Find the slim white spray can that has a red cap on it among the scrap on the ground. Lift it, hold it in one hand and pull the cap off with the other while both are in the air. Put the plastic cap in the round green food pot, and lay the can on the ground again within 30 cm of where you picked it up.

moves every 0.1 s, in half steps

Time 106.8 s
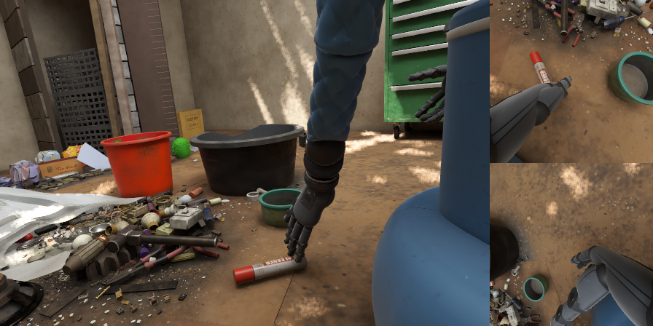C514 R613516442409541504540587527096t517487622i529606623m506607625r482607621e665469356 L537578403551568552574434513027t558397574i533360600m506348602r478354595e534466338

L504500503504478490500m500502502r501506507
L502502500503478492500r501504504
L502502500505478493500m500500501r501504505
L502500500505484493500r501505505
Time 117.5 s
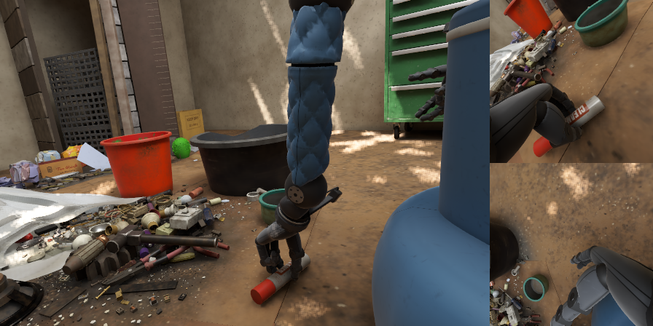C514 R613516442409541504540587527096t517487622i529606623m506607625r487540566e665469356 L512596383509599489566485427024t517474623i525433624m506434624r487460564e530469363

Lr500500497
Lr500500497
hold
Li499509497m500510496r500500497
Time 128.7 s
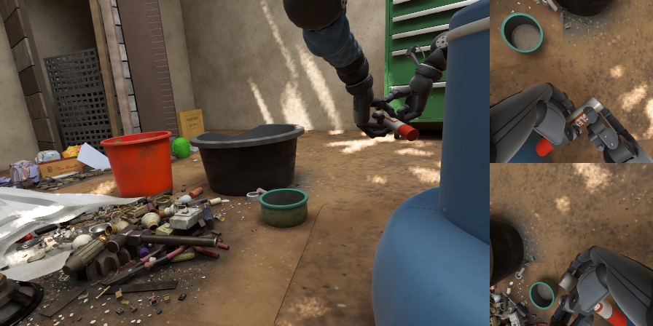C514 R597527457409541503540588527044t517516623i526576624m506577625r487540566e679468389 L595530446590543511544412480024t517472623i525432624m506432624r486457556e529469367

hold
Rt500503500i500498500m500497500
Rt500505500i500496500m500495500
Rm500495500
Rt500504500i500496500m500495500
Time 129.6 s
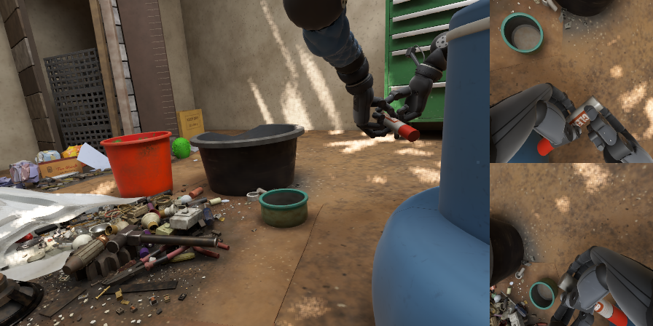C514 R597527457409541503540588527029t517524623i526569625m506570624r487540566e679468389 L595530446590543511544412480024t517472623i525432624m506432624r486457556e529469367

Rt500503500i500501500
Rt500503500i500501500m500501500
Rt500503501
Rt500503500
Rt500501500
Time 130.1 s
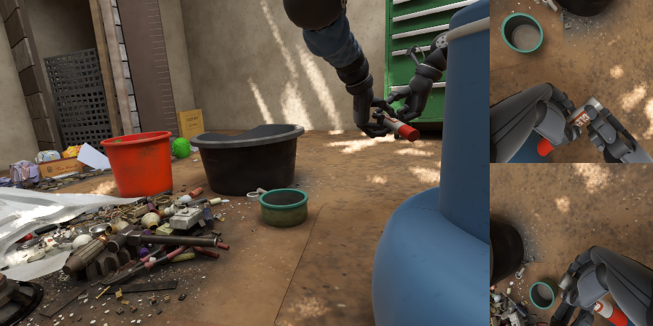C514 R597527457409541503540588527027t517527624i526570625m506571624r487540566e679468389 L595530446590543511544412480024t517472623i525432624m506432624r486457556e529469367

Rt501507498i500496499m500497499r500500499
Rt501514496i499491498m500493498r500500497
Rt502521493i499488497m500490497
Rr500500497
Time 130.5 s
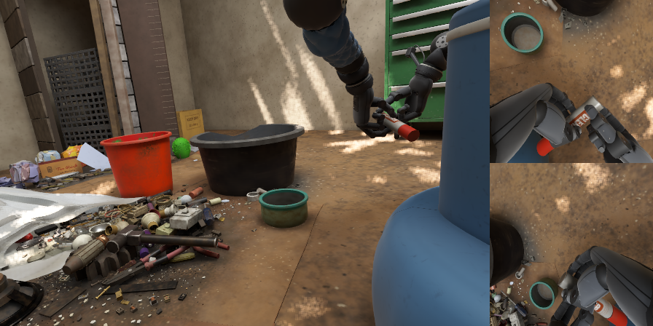C514 R597527457409541503540588527024t517529623i526569624m506570624r487540564e679468389 L595530446590543511544412480024t517472623i525432624m506432624r486457556e529469367

Ri499488497m500491497r500500497
hold
Rr500500497
Rr500500497
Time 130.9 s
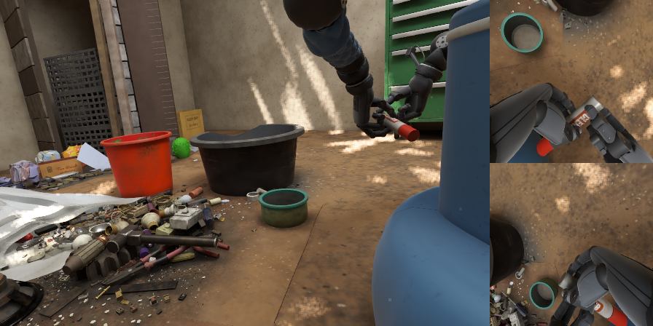C514 R597527457409541503540588527023t517529623i526569624m506570624r487540561e679468389 L595530446590543511544412480024t517472623i525432624m506432624r486457556e529469367

Lt502487496i499507498m500507498
Rr500501498 Lt501495499i500503499m500502499
Lt500501500i500499500m500499500
Lt500501500i500499500
Rr500501499 Lt500502500i500498500m500498500
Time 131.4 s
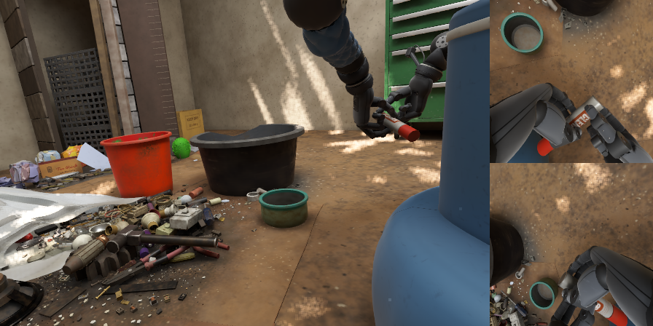C514 R597527457409541503540588527023t517529623i526569624m506570624r487542558e679468389 L595530446590543511544412480027t517474623i526430624m506430624r486457556e529469367

Lt500502500i500498500m500498500
Lt500507500i501494500m500494500r500501502
Lt500509500i501493500m500493500r500501505
Li500495500m500495500r500503506
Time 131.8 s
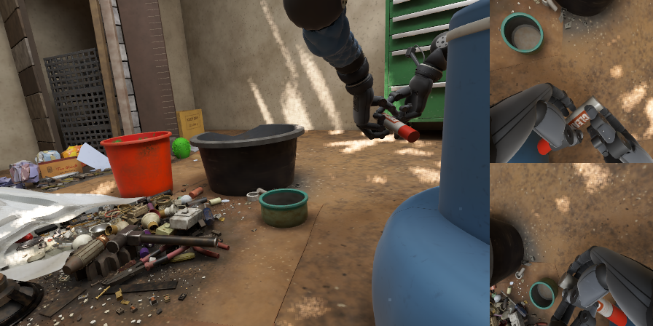C514 R597527457409541503540588527023t516529623i526569624m506570624r487542557e679468389 L595530446590543511544412480041t517481623i526424624m506424625r487458560e529469367

Lr500502506
L501498496r500501505
L503504480502496500500r500500504
L506510463502490498500
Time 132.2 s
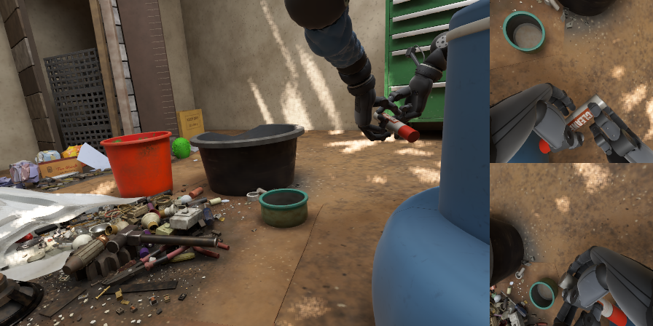C514 R597527457409541503540588527023t516529623i526569624m506570624r487542557e679468389 L596531443590543513544413480044t517483623i526423624m506423625r487460566e529469365

L508510455502490498500
L505510456502492498500
L504510462502494498500
L504508466502496500500
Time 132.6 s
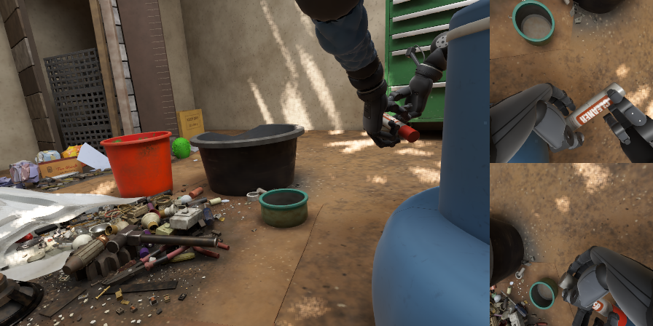C514 R597527457409541503540588527023t516529623i526569624m506570624r487542557e679468389 L597534434589541519544412481044t517483623i526423624m506423625r487460566e531469355

L505506470
L505506472
L505506472
L502506474
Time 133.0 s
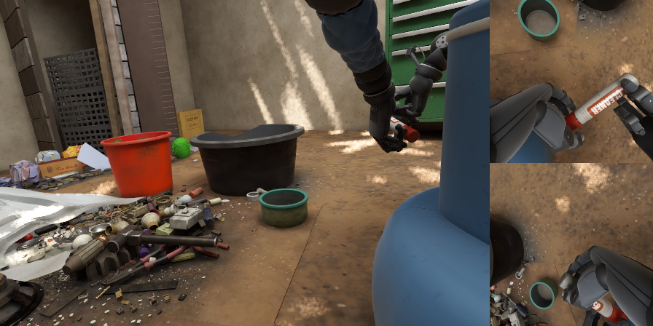C514 R597527457409541503540588527023t516529623i526569624m506570624r487542557e679468389 L598536428589541519545413481044t517483623i526423624m506423625r487460566e532468349

L503502484
L501500494
hold
Lt500498500i500502500m500503500
Lt500495500i500504500m500505500
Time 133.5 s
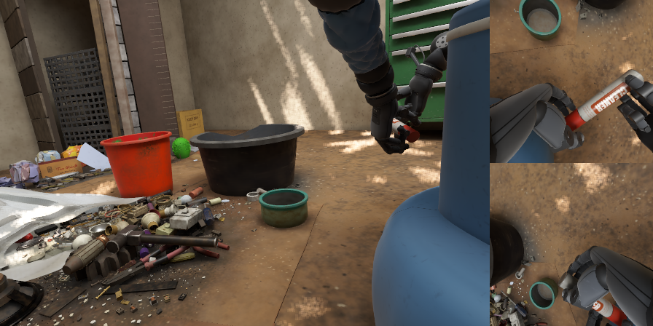C514 R597527457409541503540588527023t516529623i526569624m506570624r487542557e679468389 L598536427589541519545413481044t517483623i526423624m506423625r487460566e532468348

Li500504500m500505500
Li500504500m500505500
Lt500497500i500504500m500505500
Li500504500m500505500
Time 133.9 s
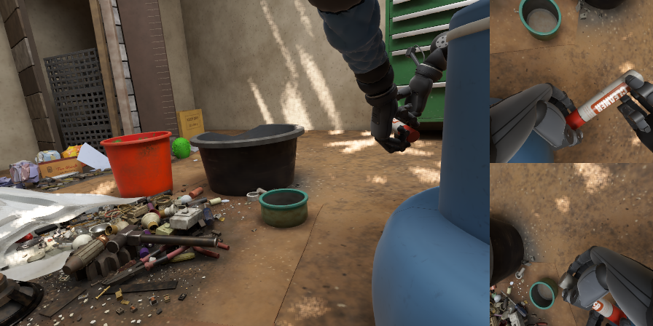C514 R597527457409541503540588527023t516529623i526569624m506570624r487542557e679468389 L598536427589542519545413481033t517478623i526428624m506430625r487460566e532468348

Lt500497500i500504500m500505500
Lt500497500i500504500m500505500
Lt500502500i500504500m500500499
Li500504500m500499499
Lt500497500i500501500m500503499
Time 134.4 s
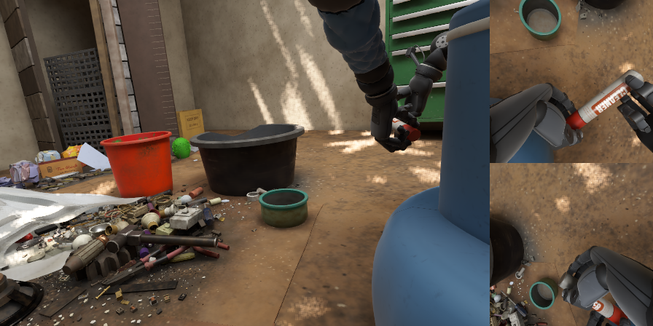C514 R597527457409541503540588527023t516529623i526569624m506569624r487542557e679468389 L598536427589542519545413481030t517479623i525434625m506432624r487460566e532468348

Lt501488498i500504499m500507499r500500498
Lt501480496i499507498m500510497r500500497
Lt501479494i499510497m500511496
Lt502479495i499510497m500511496r500500497
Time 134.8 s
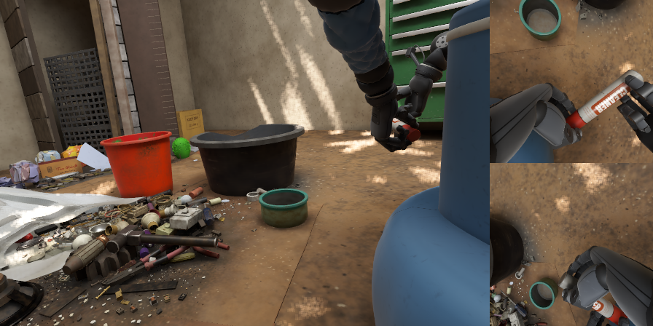C514 R597527457409541503540588527023t516529623i526569624m506569624r487542557e679468389 L598536427589542519545413481025t517476623i525434624m506434624r487460564e532468348

Lm500512496r500500497
Li499510497
Lr500500497
hold
L500498498
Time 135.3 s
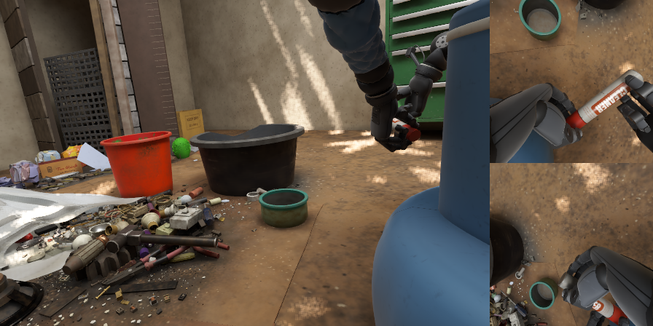C514 R597527457409541503540588527023t516529623i526569624m506569624r487542557e679468389 L598536427589542519545413481025t517476623i525434624m506435625r487460559e532468348

L501498494r500499498
L502500490
Rt504519494r500501499 L500500486
L501502480r500499499e493498493
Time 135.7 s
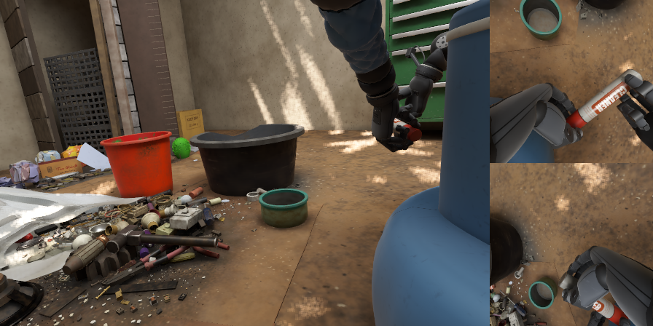C514 R597528457409541503540588527023t516529623i526569624m506569624r486543557e679468389 L598536425589541520545413481025t518476624i525434624m506435625r487459558e532468347

L503506470
L504508466
L504506466
L503504468
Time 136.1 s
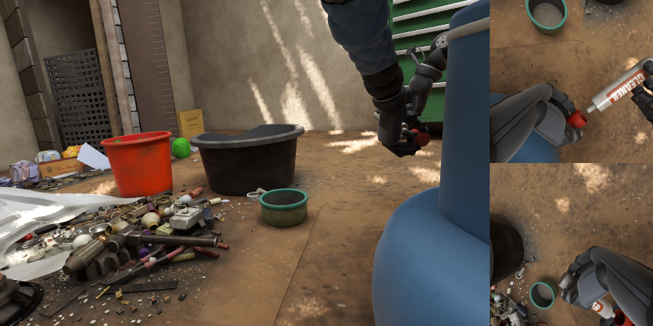C514 R597527457409541503540588527023t517529623i526569624m506569624r486543556e679468389 L599539418589542519545413482025t518476624i525434624m506435625r487458557e531467342

L503502480
hold
hold
hold
L471484493
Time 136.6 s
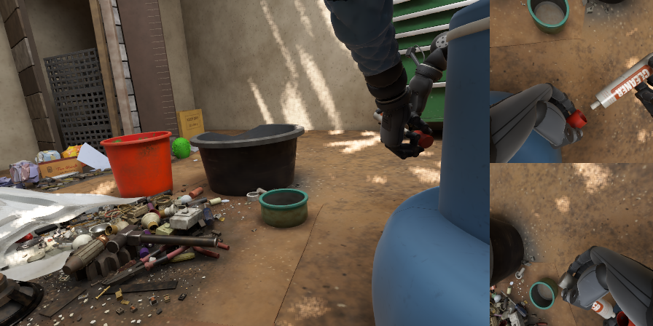C514 R597527457409541503540588527023t517529623i526569624m506569624r486543556e679468389 L599539416589542519545413481025t518476624i525434624m506435625r487458557e531466341

L441472490
L427478498503508509500e433484501
L423488513507518517500
L424502532510528526500
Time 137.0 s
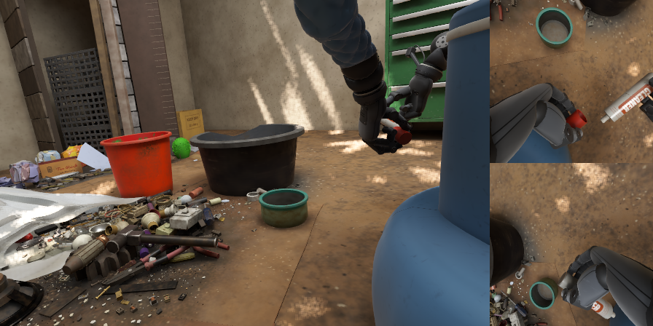C514 R597527457409541503540588527023t517529623i526569624m506569624r486543556e679468389 L584535416587547515549416476025t518476624i525434624m506435625r487458557e518463340

L426516542513536533500
L429522547514538535500
L432524545512538537500t500479494r500499499
Rt502519494 L431522547512538537500
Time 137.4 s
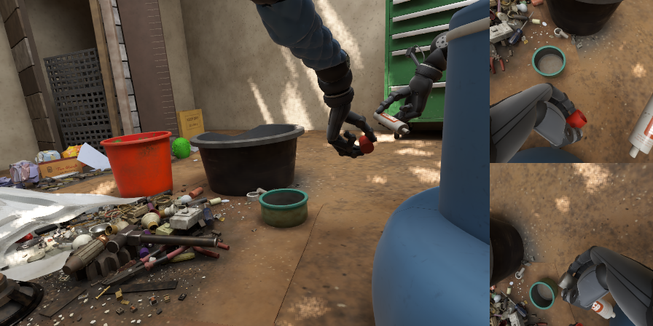C514 R597527457409541503540587527023t517529623i526569624m506569624r486543556e679468389 L568541426573568497559434453025t517476624i525434624m506435625r487458557e510463353

L431522547514538537500
L432522545514538537500e479492555
L434522544512538537500e481492554
L434522546514538537500
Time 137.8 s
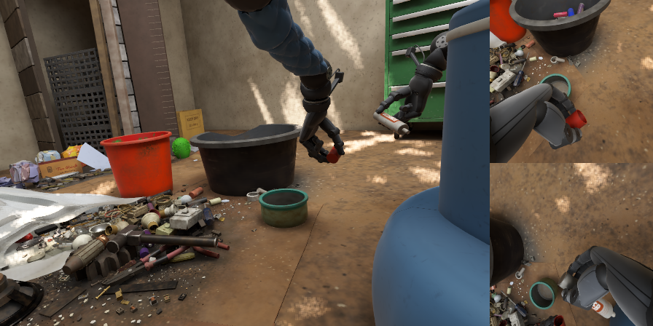C514 R597527457409541503540587527023t517529623i526569624m506569624r486543556e679468389 L552547436549586486557456430025t516476623i525434624m506435625r486457556e505461364

L434524544514538537500
L434522544514538537500
L434524542514538537500
L434524542514538537500
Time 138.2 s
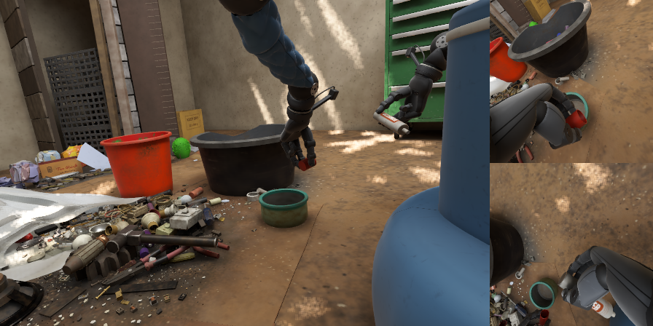C514 R597527457409541503540587527023t517529623i526569624m506569624r486543556e679468389 L535554445518597486542479412025t516476623i525434624m506435625r486457556e503460372

L438526540512536535500
L450536532509528528500
L464548522509520520500
L482554511506512511500
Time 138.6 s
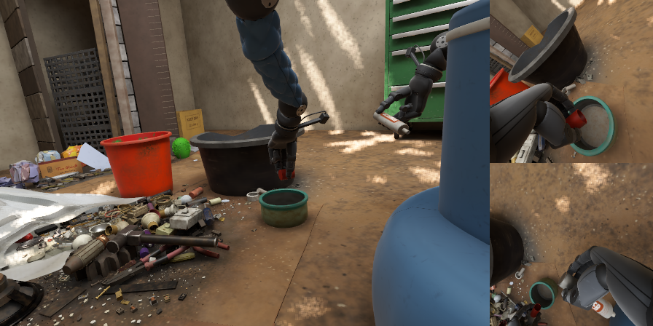C514 R597527457409541503540587527023t517529623i526569624m506569624r486543556e679468389 L523563453494599492524493403025t516476623i525434624m506435625r486457556e508461379

L493550503t503479495i499509498m500512495
L500528498
hold
hold
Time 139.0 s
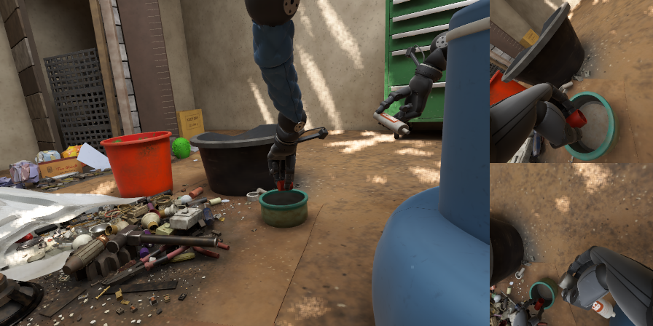C514 R597527457409541503540587527023t517529623i526569624m506569624r486543556e679468389 L522570453492599493522495403025t517476624i525434625m506435625r486457556e515463383

hold
hold
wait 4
L500516500
L502534500
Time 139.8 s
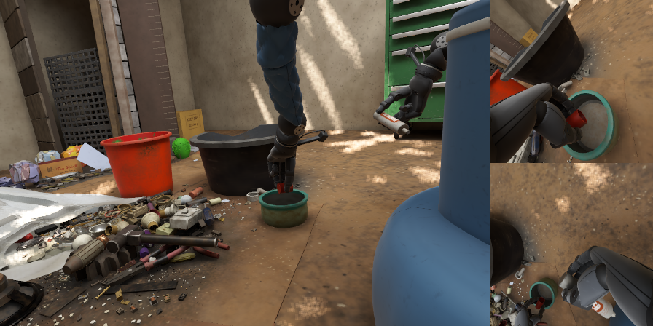C514 R597527457409541503540587527023t517529623i526569624m506569624r486543556e679468389 L522573453492599493522495403025t517476624i525434625m506435625r486457556e517464384

L504530501
L502518498
L500512498
L502510498t501484496i499507498m500509496
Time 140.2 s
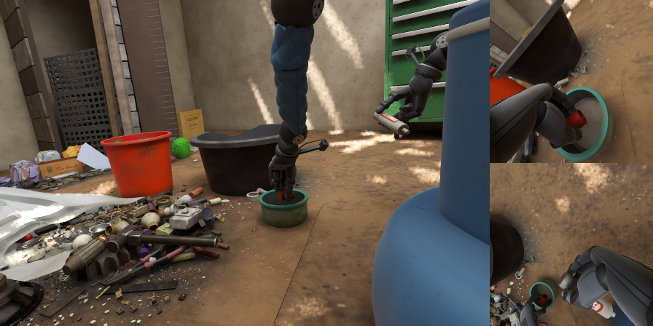C514 R597527457409541503540587527023t517529623i526569624m506569624r486543556e679468389 L522579454492599493522495403025t517476624i525434625m506435625r486457556e527465390

Lt500495499i500502499m500503499
Lt500501500i500499500m500499500
L498494498t500501500i500499500m500499500
Rt501519494m500492498 Lt500501500i500498500m500498500
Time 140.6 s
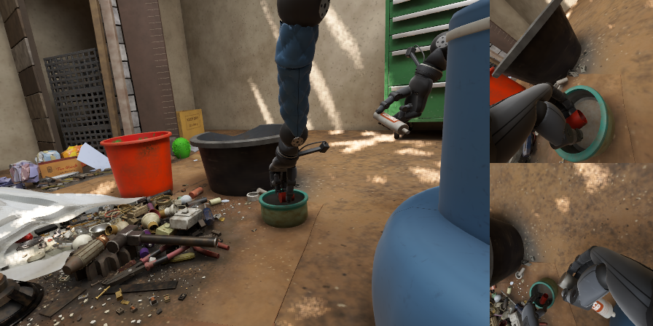C514 R597527457409541503540588527023t517529623i526569624m506569624r486543556e679468389 L522580453492599493522495403029t517478624i525433625m506433625r486457556e530464393

Lt500502500i500497500m500498500
Lt500505500i501494500m500493500r500501502
Lt500506500i501493500m500492500r500501505
Lt500503500m500494500r500503507
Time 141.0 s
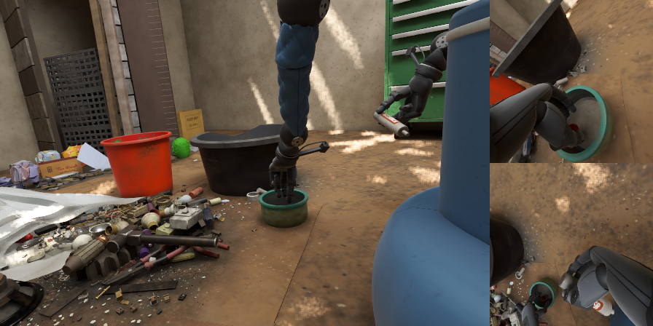C514 R597527457409541503540588527023t516529623i526569624m506570624r486543556e679468389 L522579453492599493522495403040t517483624i526426625m506426625r487458559e530464393

Lt500500499r500502507
Lt500499500r500501505
Lr500500503
Lr500500502
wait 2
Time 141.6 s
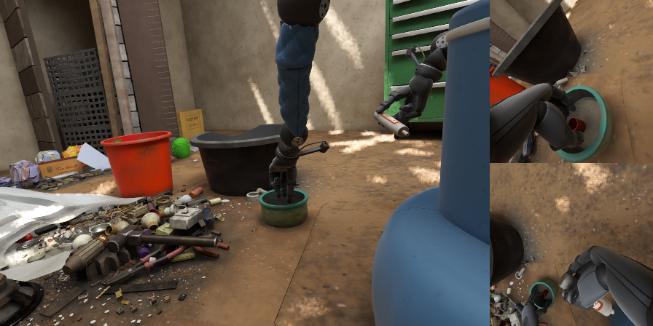C514 R597527457409541503540588527023t516529623i526569624m506570624r486543556e679468389 L522579453492599493522495403041t517482624i526425625m506425625r487460566e530464393

Rt504519494m500491497
hold
L500492498
hold
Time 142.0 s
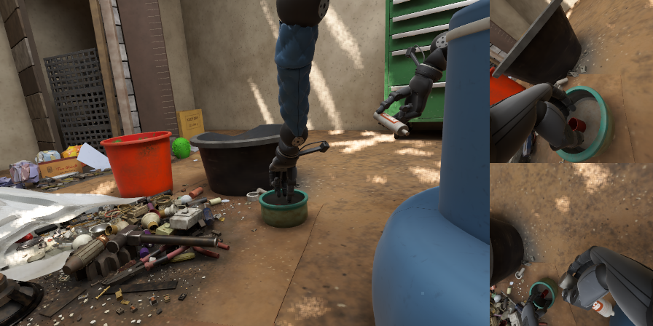C514 R597527457409541503540587527023t516529623i526569624m506570624r486543556e679468389 L522579453492599493522495403041t517482624i526425625m506425625r487460567e530464392

hold
hold
L498478500t500501500i500498500m500498500
L498460500500498500500
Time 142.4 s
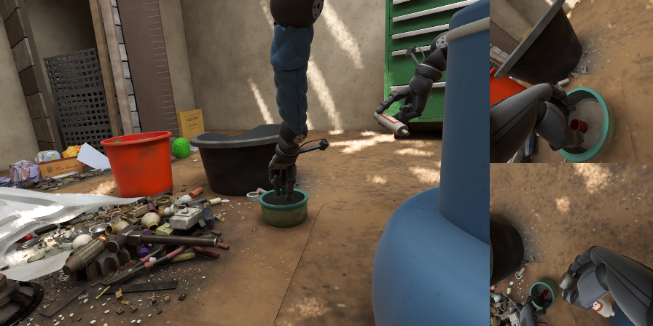C514 R597527457409541503540588527023t517529623i526569624m506570624r486543556e679468389 L522577453492599493523495403042t517482624i526424625m506424625r487460567e526465389

L501454496
L506454499499498496500
L519446495496486487500
L538434492492474474500
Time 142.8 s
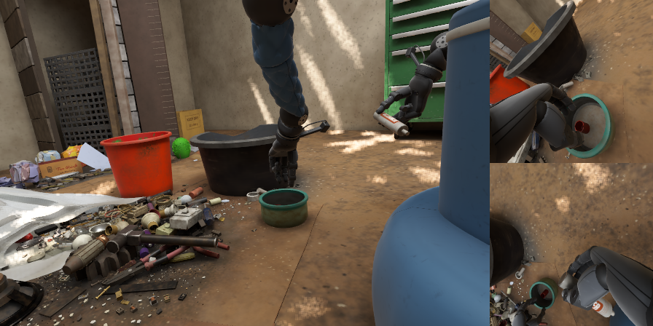C514 R597527457409541503540588527023t517529623i526569624m506570624r486543556e679468389 L526566452500600490530491405044t517483624i526423625m506423625r487460567e514464380

L551434486488466465500
L555440485486460463500
L557444485486458461500e486496486
L557444485486458461500
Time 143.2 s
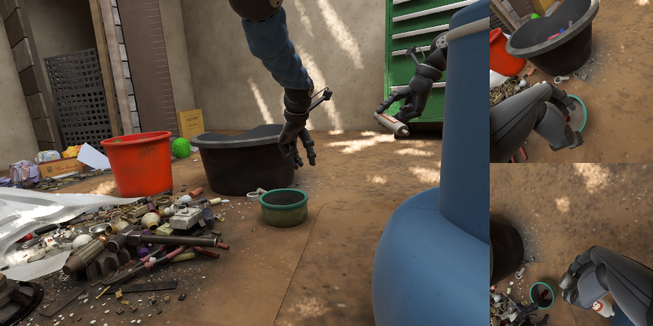C514 R597527457409541503540588527023t517529623i526569624m506570624r486543556e679468389 L539553449532594485551470420044t517483624i526423625m506423625r487460567e508462374

L557444485486458461500
L560446484486458461500
L558446483486458461500
L558446481486460461500
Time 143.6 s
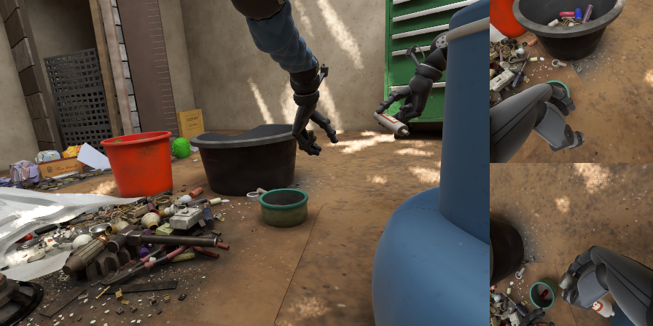C514 R597527457409541503540588527023t517529623i526569624m506570624r486543556e679468389 L553540446562578492561445443044t517483624i526423625m506423625r487460567e509463367

L558448481486460461500
L560448482486458461500
L560448480486458461500e524508467
L562450480486460461500
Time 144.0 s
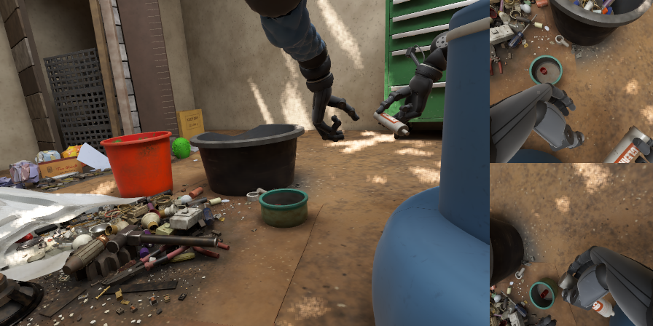C514 R597527457409541503540588527023t517529623i526569624m506570624r486543556e679468389 L567528442582556508556423469044t517483624i526423625m506423625r487460567e513465359

L565460485488464465500
L571472490491470470500
L569494499495482483500
L561514508497494493500
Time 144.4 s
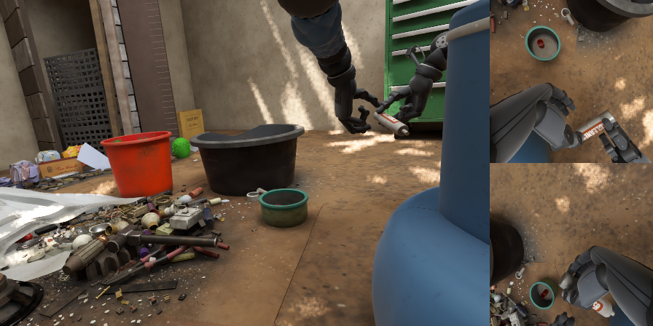C514 R597527457409541503540588527023t517529623i526569624m506570624r486543556e679468389 L582524442588542521545412484044t517483624i526423625m506423625r487460567e524468354

L537514508
L512504502
hold
L500496500
L502498500
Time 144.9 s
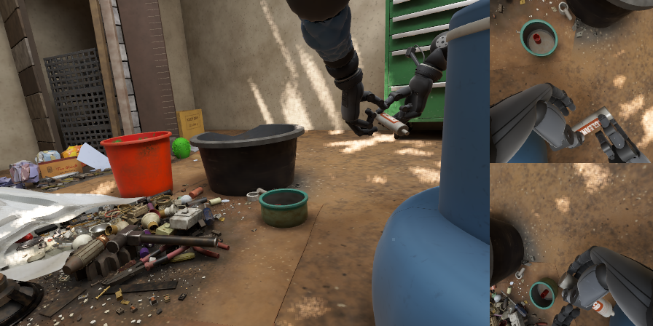C514 R597527457409541503540588527023t517529623i526569624m506570624r486543556e679468389 L585526442589541521545412484044t517483624i526423625m506423625r487460567e528469355

L519508505506502501500
L539518509510506502500e510504522
L541518509508506501500e501504533
L531514507e504502525
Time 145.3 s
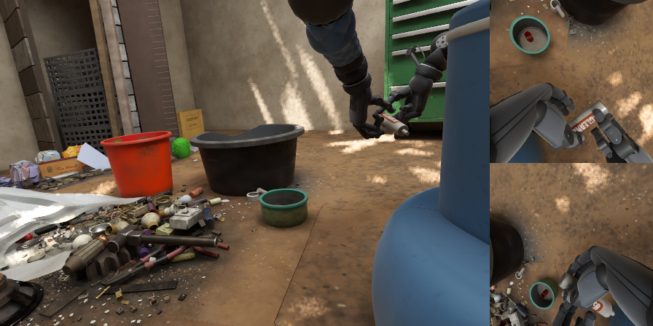C514 R597527457409541503540588527023t517529623i526569624m506570624r486543556e679468389 L592529444589541520545413479044t517483624i526423625m506423625r487460567e529469359

L524508504502502500500e507502517
L518504503e504500515
Le500500510
L502498500
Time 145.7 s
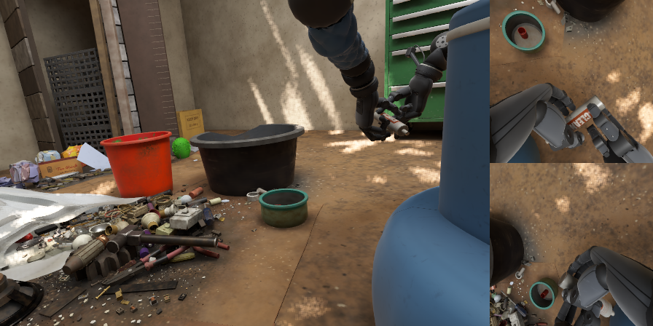C514 R597527457409541503540588527023t517529623i526569624m506570624r486543556e679468389 L596531445589541520545413477044t517483624i526423625m506423625r487460567e530469362

hold
Lt500494500i500505500m500506500
hold
Li500505500m500506500
Lt500495500i500505500m500506500
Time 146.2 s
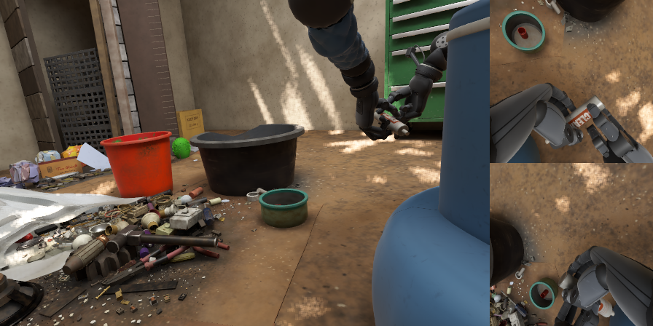C514 R597527457409541503540588527023t517529623i526569624m506570624r486543556e679468389 L596531445589541520545413477034t517478624i526427625m506428625r487460567e530470362

Lt500496500i500505500m500506500
Lt500495500i500505500m500506500
Lt500498500i500505500m500502499
Li500501500m500502499
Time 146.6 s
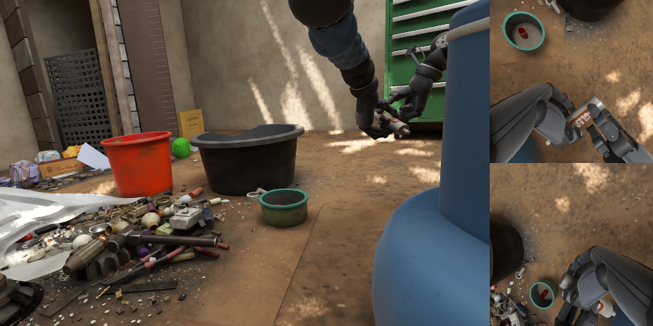C514 R597527457409541503540588527023t517529623i526569624m506569624r486543556e679468389 L596531445589541520545413477026t517475624i525432625m506433625r487460567e530470362

Lt500491498i500503499m500505498r500500499
Lt501482495i499507498m500509497r500500497
Lt502477493i499511497m500512496
Lt502478493m500512495r500500497
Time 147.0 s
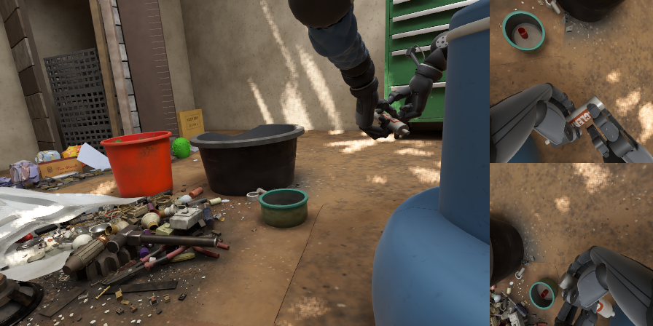C514 R597527457409541503540588527023t517529623i526569624m506569624r486543556e679468389 L596531445589541520545413477024t517473624i525433625m506433625r487460564e530470362

Lt502478493i499511497m500513495r500500497
Lr500500497
Lr500500497
hold
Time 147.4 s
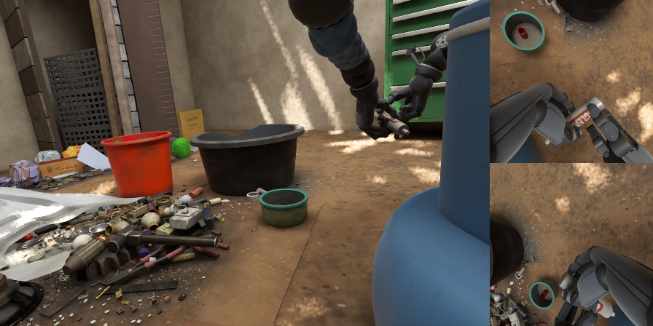C514 R597527457409541503540588527023t517529623i526569624m506569624r486543556e679468389 L596531445589541520545413477023t517473624i525433625m506434625r487460560e530470362

Lr500499497
hold
hold
L500500500i499511497r500499499
hold
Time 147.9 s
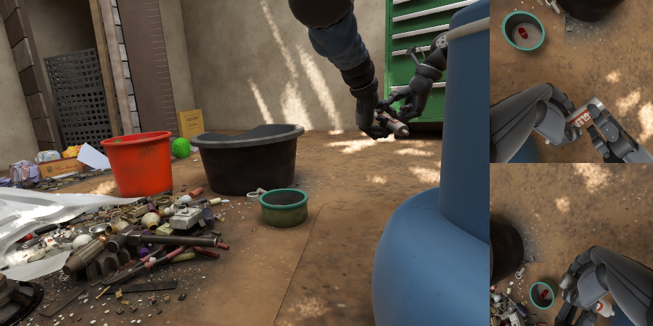C514 R597527457409541503540588527023t517529623i526569624m506570624r486543556e679468389 L596532445589541520545413477023t516473624i525433624m506434625r487459558e530470362

hold
Lt503478493r500499499
hold
Rt503515496i499491498m500493498
Rt501506498i500496499m500497499
Rt500499500i500501500m500501500
Rt500499500i500501500m500501500
Rt500499500i500502500m500502500
Rt500498500i500502500m500502500 L500498498
Rt500494500i500505500m500505500r500499501
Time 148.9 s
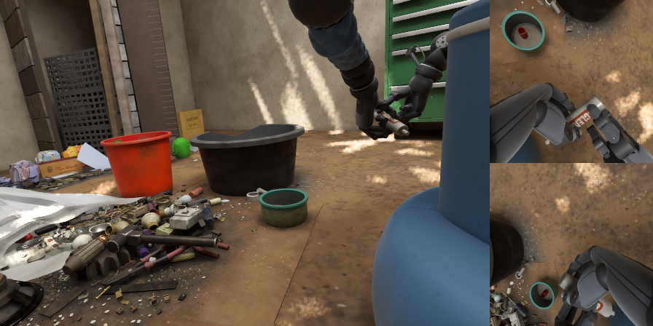C514 R597527457409541503540588527029t516527623i526572625m506572624r486543556e679468389 L596532445589541520545413477023t517473624i525433624m506434625r486457557e530470362

Rt500489500i501508500m500508500r500499505
Ri501506500m500506500r500497506
Ri500502500m500502500r500498507
Rr500499505
